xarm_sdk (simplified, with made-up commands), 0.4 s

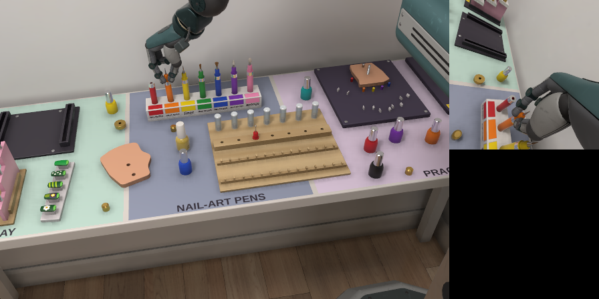R 481 506 96, 1 1 -100, 66 75 1, 0, tips 13 39 122, 25 52 124, 6 45 62. Base. Camera -391 500 674, 72 -9 -68, -17 -98 -5
arm.set_servo_cartesian([481.0, 505.9, 96.2, 179.3, -0.2, 138.7])
arm.set_gripper_position(0)
arm.move_thumb(12.9, 39.5, 122.4)
arm.move_index(24.7, 51.6, 124.0)
arm.move_middle(6.3, 45.1, 62.5)
base.move(0.0, 0.0, 0.0)

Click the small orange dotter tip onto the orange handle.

arm.set_servo_cartesian([480.0, 504.1, 86.9, 180.0, -0.1, 138.8])
arm.move_thumb(16.4, 49.9, 119.5)
arm.move_index(18.1, 44.1, 121.1)
arm.move_middle(6.3, 45.1, 63.2)
base.move(-0.2, 0.0, 0.1)
